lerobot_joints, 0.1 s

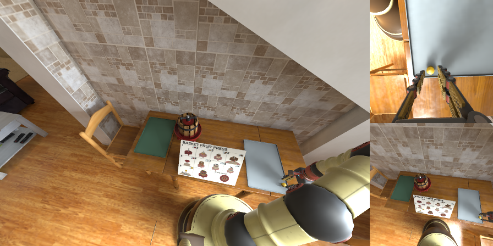R joints 59 36 30 88 0 27 37, 329 -491 797, 0 1 -100, 99 -10 0, 38. Torso joints 265. Base. Camera 50 191 1750, 61 6 -79, 9 -100 0
{"j1.pos": 58.8, "j2.pos": 36.0, "j3.pos": 30.1, "j4.pos": 87.6, "j5.pos": 0.4, "j6.pos": 26.6, "j7.pos": 36.8, "grip.pos": 29, "t1.pos": 264.6, "forward.pos": 0.0, "left.pos": 0.0, "turn_left.pos": 0.0}

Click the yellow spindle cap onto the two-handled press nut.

{"j1.pos": 58.9, "j2.pos": 37.1, "j3.pos": 30.6, "j4.pos": 87.1, "j5.pos": 0.4, "j6.pos": 25.4, "j7.pos": 36.6, "grip.pos": 29, "t1.pos": 264.6, "forward.pos": 0.0, "left.pos": 0.1, "turn_left.pos": 0.0}
